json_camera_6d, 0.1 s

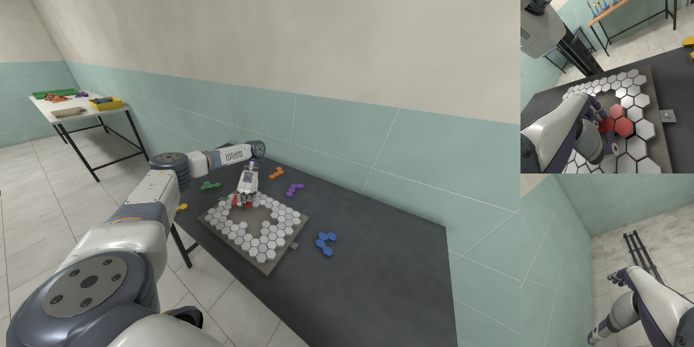R 596 293 38, 52 19 84, 48 74 -47, 96, tips 15 -12 123, 21 106 124, 4 106 125, -13 107 122, -28 104 102. L -72 117 726, -8 80 59, 16 -58 80, 15, tips 18 -26 107, 18 -66 108, 6 -45 62, -10 -43 56, -22 -42 51. Base. Head 37 35. Camera 550, 0 -81 -58
{"right": {"position": [0.596, 0.293, 0.038], "rotation": [0.707, -0.645, -0.291, 0.485, 0.740, -0.465], "gripper": 0.096, "thumb": [0.015, -0.012, 0.123], "index": [0.021, 0.106, 0.124], "middle": [0.004, 0.106, 0.125], "ring": [-0.013, 0.107, 0.122], "little": [-0.028, 0.104, 0.102]}, "left": {"position": [-0.072, 0.117, 0.726], "rotation": [-0.984, -0.161, 0.079, 0.159, -0.575, 0.802], "gripper": 0.015, "thumb": [0.018, -0.026, 0.107], "index": [0.018, -0.066, 0.108], "middle": [0.006, -0.045, 0.062], "ring": [-0.010, -0.043, 0.056], "little": [-0.022, -0.042, 0.051]}, "base": [0.000, 0.000, 0.000], "head": [0.648, 0.619]}

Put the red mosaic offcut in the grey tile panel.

{"right": {"position": [0.595, 0.293, 0.038], "rotation": [0.706, -0.645, -0.291, 0.485, 0.741, -0.465], "gripper": 0.096, "thumb": [0.015, -0.012, 0.123], "index": [0.021, 0.106, 0.124], "middle": [0.004, 0.106, 0.125], "ring": [-0.013, 0.107, 0.122], "little": [-0.028, 0.104, 0.102]}, "left": {"position": [-0.072, 0.122, 0.730], "rotation": [-0.984, -0.162, 0.078, 0.158, -0.576, 0.802], "gripper": 0.000, "thumb": [0.018, -0.036, 0.102], "index": [0.020, -0.055, 0.103], "middle": [0.006, -0.045, 0.062], "ring": [-0.010, -0.042, 0.056], "little": [-0.021, -0.041, 0.051]}, "base": [0.000, 0.000, 0.000], "head": [0.648, 0.619]}
